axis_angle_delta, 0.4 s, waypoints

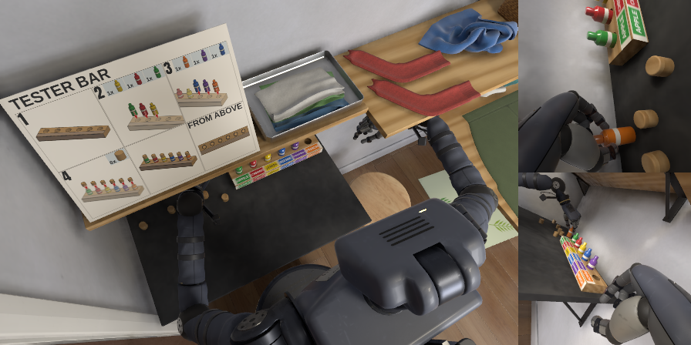R 469 -386 73, 16 50 -85, 52 69 50, 10, tips 15 29 124, 15 65 125, 6 43 74, -10 40 66, -21 39 60. L 609 204 52, 52 30 -80, -50 87 0, 11, tips 15 -29 124, 15 -64 125, 6 -45 63, -10 -41 56, -22 -41 51. Base. Camera 98 219 1085, 38 -20 -90, -47 -88 0

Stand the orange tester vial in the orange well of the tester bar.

right position: 0.0 0.0 0.0; thumb: 0.0 0.1 0.0; index: 0.0 -0.1 0.0; middle: 0.0 0.0 -0.1; little: 0.0 0.0 0.0
left position: -2.7 -2.1 3.6; rotation: -0.07 -0.95 0.31 0.1; gripper: 0.0; thumb: 0.1 -1.1 -0.3; index: 0.2 1.0 -0.3; middle: 0.0 0.0 0.0; ring: -0.1 -0.2 -0.1; little: 0.0 -0.1 0.0
base: 0.0 0.0 0.0
